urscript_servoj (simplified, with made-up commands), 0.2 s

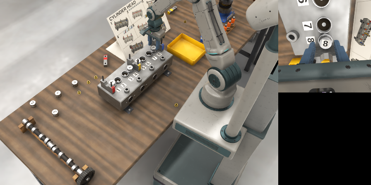R joints 20 32 1 112 -2 37 -100, 505 -154 162, -1 0 -100, 99 -13 -1, 42. Torso joints 594. Base. Camera -96 897 1312, 34 -50 -80, -83 -55 0
servoj([0.3518, 0.5607, 0.0258, 1.9478, -0.0294, 0.6393, -1.7516])
rq_move(157)
set_torso([0.594])
set_base([0.000, 0.000, 0.0000])

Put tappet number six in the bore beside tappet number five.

servoj([0.3524, 0.4699, 0.0209, 2.0363, -0.0220, 0.6411, -1.7251])
rq_move(150)
set_base([0.000, 0.000, -0.0004])
